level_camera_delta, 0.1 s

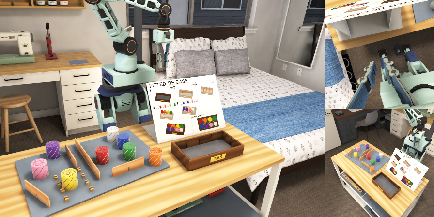R 16 381 1419, 2 100 0, -85 2 -52, 22. Base. Camera 1474, 2 42 91, 100 -4 0

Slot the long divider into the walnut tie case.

R460503465499499501500 B500500500
